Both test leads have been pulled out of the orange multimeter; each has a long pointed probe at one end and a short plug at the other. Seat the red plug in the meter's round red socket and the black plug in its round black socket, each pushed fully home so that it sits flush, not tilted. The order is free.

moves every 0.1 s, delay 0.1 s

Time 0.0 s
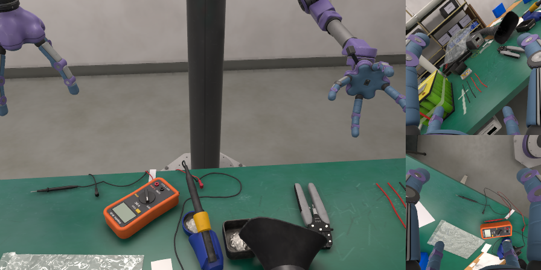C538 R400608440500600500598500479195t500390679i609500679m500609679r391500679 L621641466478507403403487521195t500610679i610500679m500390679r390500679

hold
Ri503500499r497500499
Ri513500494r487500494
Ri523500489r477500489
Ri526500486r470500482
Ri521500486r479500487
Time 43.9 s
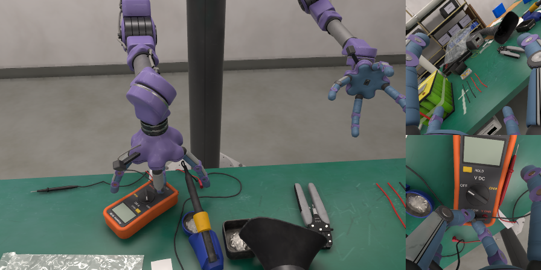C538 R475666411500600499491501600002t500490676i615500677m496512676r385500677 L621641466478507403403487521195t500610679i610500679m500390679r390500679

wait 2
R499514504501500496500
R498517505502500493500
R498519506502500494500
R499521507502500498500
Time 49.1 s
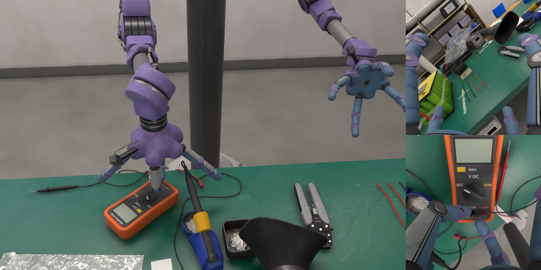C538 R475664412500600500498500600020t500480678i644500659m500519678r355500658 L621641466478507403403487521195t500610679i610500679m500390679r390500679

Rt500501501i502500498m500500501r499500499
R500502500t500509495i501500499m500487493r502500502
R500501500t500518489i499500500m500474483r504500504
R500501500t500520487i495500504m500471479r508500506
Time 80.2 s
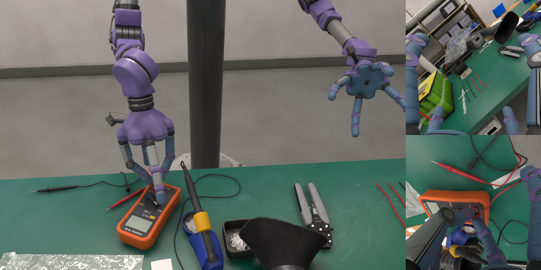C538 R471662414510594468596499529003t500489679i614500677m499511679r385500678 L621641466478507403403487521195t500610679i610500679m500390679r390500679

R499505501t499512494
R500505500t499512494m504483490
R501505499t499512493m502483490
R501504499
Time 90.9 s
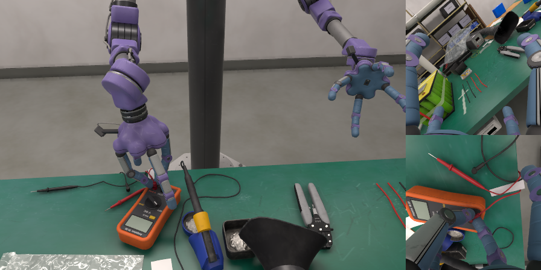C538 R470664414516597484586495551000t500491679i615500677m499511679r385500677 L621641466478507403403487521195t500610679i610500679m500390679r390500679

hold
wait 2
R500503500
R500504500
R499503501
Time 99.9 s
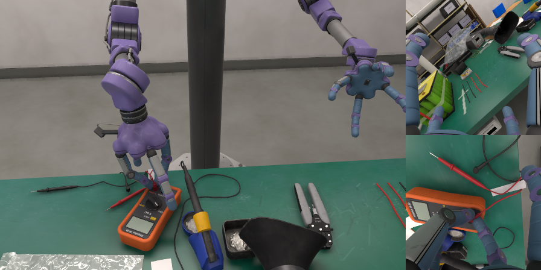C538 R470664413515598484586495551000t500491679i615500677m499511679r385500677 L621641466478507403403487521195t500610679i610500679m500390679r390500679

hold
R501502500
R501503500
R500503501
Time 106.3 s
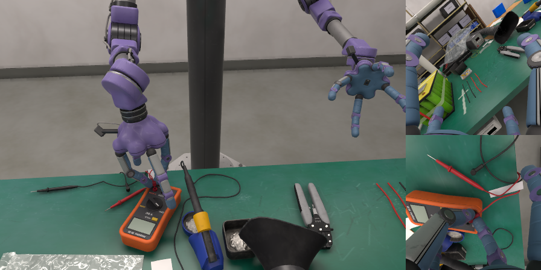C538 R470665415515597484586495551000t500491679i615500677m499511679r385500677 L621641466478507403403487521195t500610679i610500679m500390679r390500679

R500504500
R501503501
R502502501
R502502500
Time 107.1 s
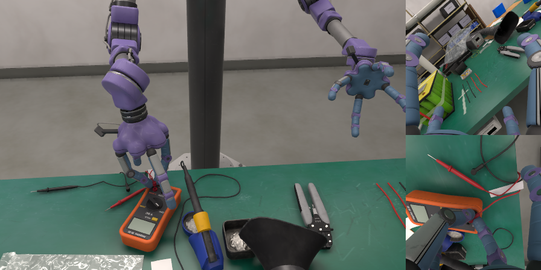C538 R470665414515597484586495551000t500491679i615500677m500511679r385500677 L621641466478507403403487521195t500610679i610500679m500390679r390500679

R502503500
R503501500
R504502500
R504502500
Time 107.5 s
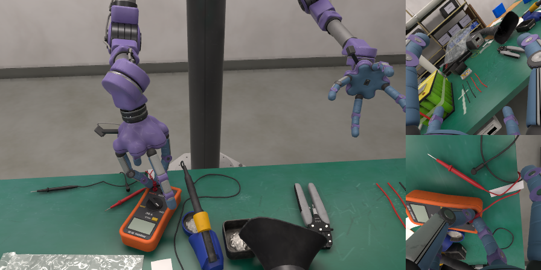C538 R470664414515598484586495551000t500491679i615500677m500511679r385500677 L621641466478507403403487521195t500610679i610500679m500390679r390500679

hold
hold
hold
R502499500
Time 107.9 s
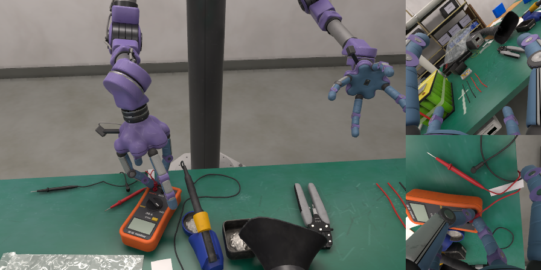C538 R471664414515598484586495551000t500491679i615500677m500511679r385500677 L621641466478507403403487521195t500610679i610500679m500390679r390500679

R502497499501500500500
R501497495505500503500
R500498491510501507500
R501498489512502509500m501467475
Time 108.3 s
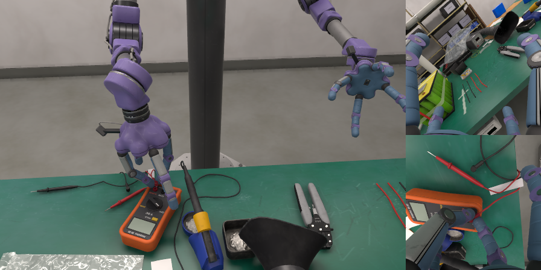C538 R471664414513598487586495550000t500491679i615500677m500511679r385500677 L621641466478507403403487521195t500610679i610500679m500390679r390500679

R501498489513502509500
R501499489513502509500
R501499489512501509500
R501499491510501508500
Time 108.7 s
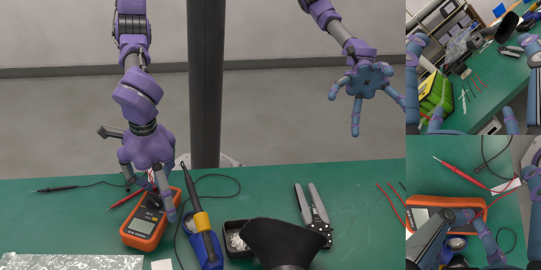C538 R471664409499600508588497547000t500491679i615500677m500511679r385500677 L621641466479507403403487520195t500610679i610500679m500390679r390500679

R500499493508501506500
R500500494507501505500
R499500496505502504500
R499499499502504502500
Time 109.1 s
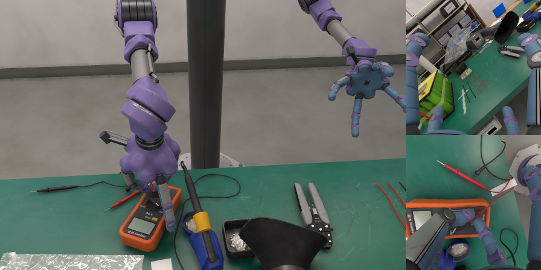C538 R471663407491597520589499545000t500491679i615500677m500511679r385500677 L621641466479507403403487520195t500610679i610500679m500390679r390500679

R497500502500507501500
R496501503499508500500
R497501503500509500500
R496501504500510500500
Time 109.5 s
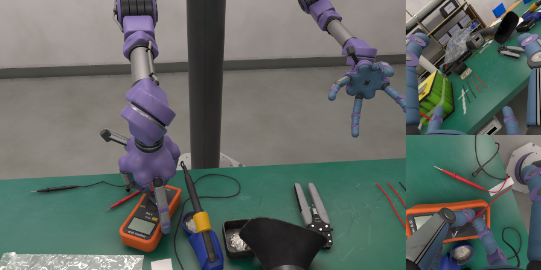C538 R470663407492597522593500536000t500491679i615500677m500511679r384501677 L621641466478507403403487521195t500610679i610500679m500390679r390500679

R496500503500508500500
hold
hold
hold
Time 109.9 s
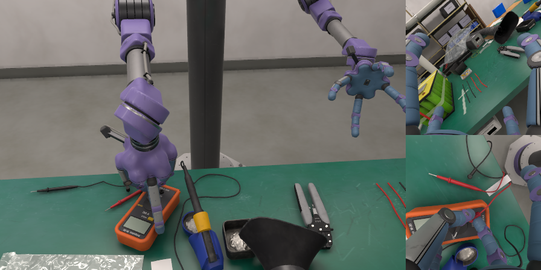C538 R469663408494597522596500528000t500491679i615500677m500511679r383501676 L621641466478507403403487521195t500610679i610500679m500390679r390500679

R500500500500501500500
hold
hold
R499500501500503500500
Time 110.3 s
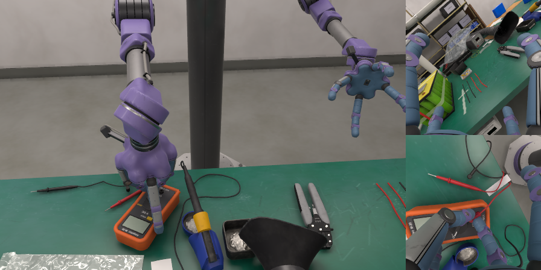C538 R469663408494597522596500528000t500491679i615500677m500511679r383501676 L621641466478507403403487521195t500610679i610500679m500390679r390500679

R497500502500506500500
R496500504500509500500
R495500505500510500500
R495500505501511500500
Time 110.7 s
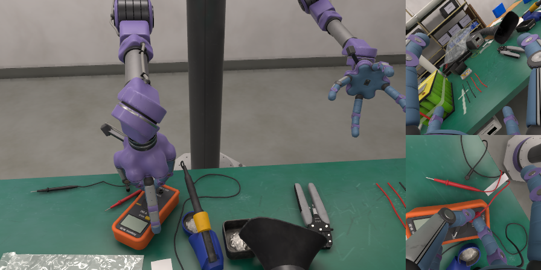C538 R468663409496597522598500518000t500491679i615500677m500511679r382502676 L621641466478507403403487521195t500610679i610500679m500390679r390500679

R496500505501511500500
R496500504500510501500
R496501505500509501500
R497500504501507500500
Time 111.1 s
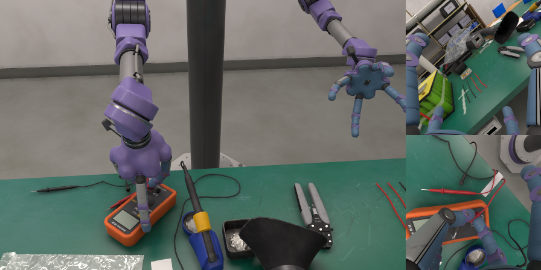C538 R467663411499597523600500504000t500491679i615500677m500511679r382502676 L621641466478507403403487521195t500610679i610500679m500390679r390500679

R498500502501505500500
hold
R499500501500501500500
hold
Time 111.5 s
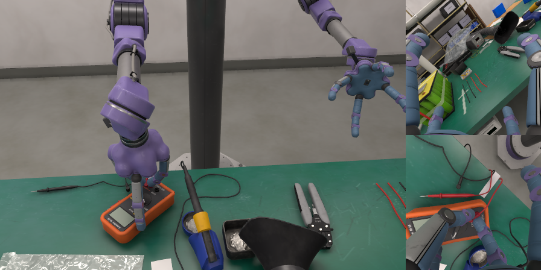C538 R466663412500597523600500499000t500491679i615500677m500511679r382502676 L621641466478507403403487521195t500610679i610500679m500390679r390500679

hold
hold
hold
hold
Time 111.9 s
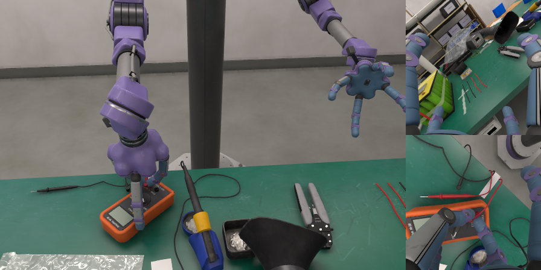C538 R466663412500597523600500499000t500491679i615500677m500511679r383501676 L621641466478507403403487521195t500610679i610500679m500390679r390500679

hold
hold
hold
R501499499496498500500
R502498499492497500500
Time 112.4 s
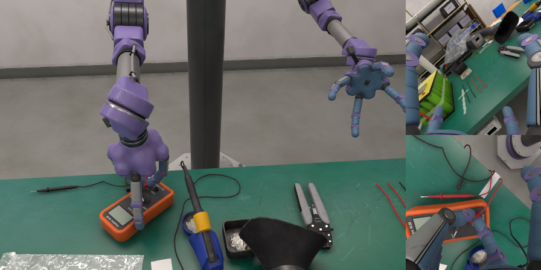C538 R466663412500597523600500499000t500491679i615500677m500511679r384500677 L621641466478507403403487521195t500610679i610500679m500390679r390500679

R503498502488499500500
R504498505485503500500
R505498508483504499500
R506497508483504499500m500466475
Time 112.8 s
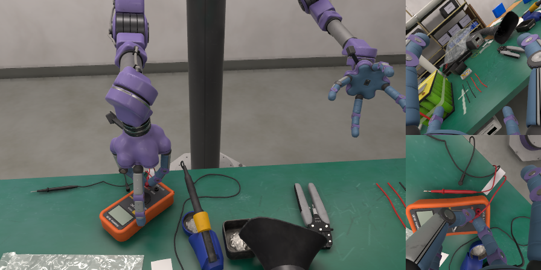C538 R467662413501600503600500498000t500491679i615500677m500511679r384500677 L621641466478507403403487521195t500610679i610500679m500390679r390500679

R506498508483505499500
R506498507483505499500
R504498505489503499500
hold
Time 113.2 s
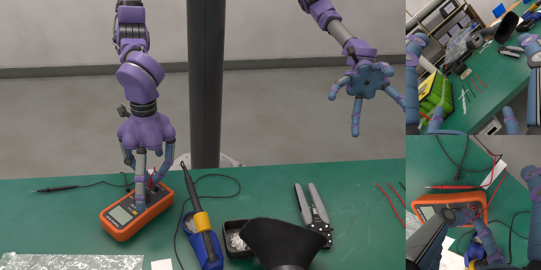C538 R470661415501598479600497492000t500491679i615500677m499511679r384500677 L621641466478507403403487521195t500610679i610500679m500390679r390500679

hold
hold
hold
hold
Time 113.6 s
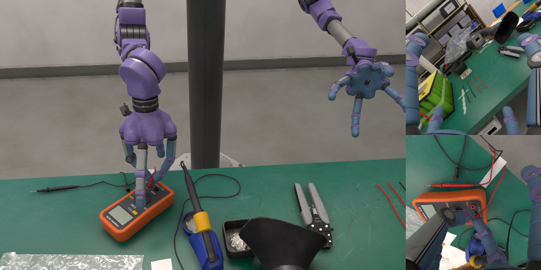C538 R470661415502597478600496492000t500491679i615500677m499511679r384500677 L621641466478507403403487521195t500610679i610500679m500390679r390500679

R498504503
R496508506
R496509506
R498506504
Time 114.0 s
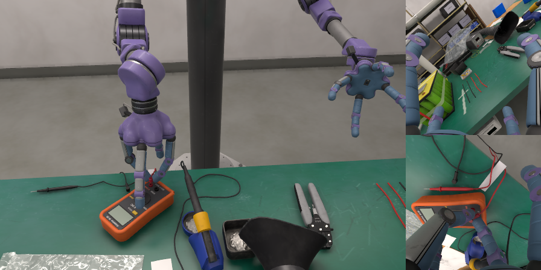C538 R469663417502597478600496492000t500491679i615500677m499511679r384500677 L621641466478507403403487521195t500610679i610500679m500390679r390500679

R500503502
R500502501
R500501500
hold
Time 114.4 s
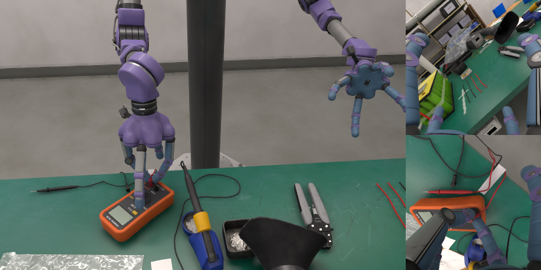C538 R469664417502597478600496492000t500491679i615500677m499511679r384500677 L621641466478507403403487521195t500610679i610500679m500390679r390500679

hold
hold
hold
hold
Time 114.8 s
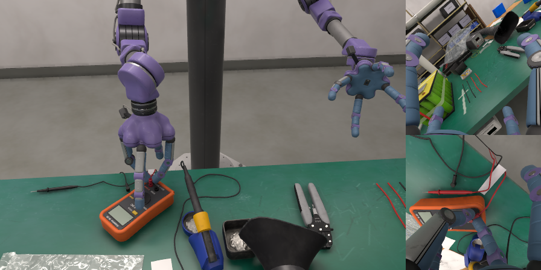C538 R469664417502597478600496492000t500491679i615500677m499511679r384500677 L621641466478507403403487521195t500610679i610500679m500390679r390500679

hold
R500501500
hold
R500501500
R501501500
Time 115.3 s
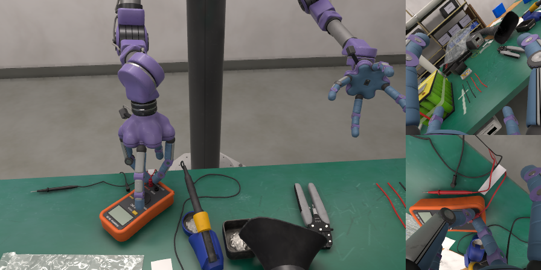C538 R469664417502597478600496492000t500491679i615500677m499511679r384500677 L621641466478507403403487521195t500610679i610500679m500390679r390500679

R501502500
R500503500
R500500500
hold
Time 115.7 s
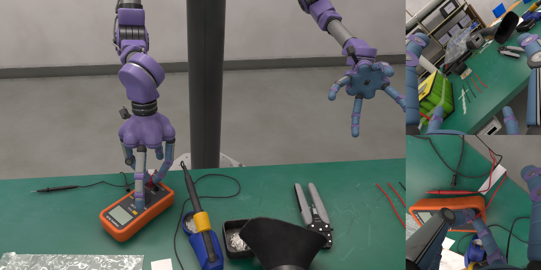C538 R469664417502597478600496492000t500491679i615500677m499511679r384500677 L621641466478507403403487521195t500610679i610500679m500390679r390500679

hold
hold
hold
hold
R500499500500504500500
